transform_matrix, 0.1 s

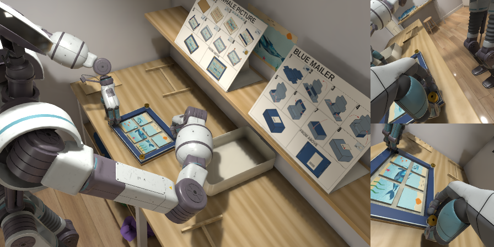R 657 107 55, 0 -2 -100, 19 98 -1, 31, tips 21 32 153, 33 84 154, 9 84 154. L 429 379 56, -1 1 -100, -4 100 1, 32, tips 21 -32 153, 34 -83 155, 9 -84 154. Base. Camera -25 -972 1342, 40 61 -68, 86 -51 5
right matrix: -0.981 0.194 0.004 0.657 0.193 0.981 -0.016 0.107 -0.007 -0.015 -1.000 0.055; gripper: 0.031; thumb: 0.021 0.032 0.153; index: 0.033 0.084 0.154; middle: 0.009 0.084 0.154
left matrix: -0.999 -0.038 -0.012 0.429 -0.039 0.999 0.013 0.379 0.011 0.013 -1.000 0.056; gripper: 0.032; thumb: 0.021 -0.032 0.153; index: 0.034 -0.083 0.155; middle: 0.009 -0.084 0.154
base: 0.000 0.000 0.000

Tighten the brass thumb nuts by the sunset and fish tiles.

right matrix: -0.997 -0.079 0.001 0.659 -0.079 0.997 -0.008 0.108 -0.001 -0.008 -1.000 0.056; gripper: 0.032; index: 0.034 0.084 0.154
left matrix: -0.943 -0.333 -0.001 0.428 -0.333 0.943 0.005 0.379 0.000 0.005 -1.000 0.055; thumb: 0.022 -0.031 0.153; index: 0.034 -0.084 0.155
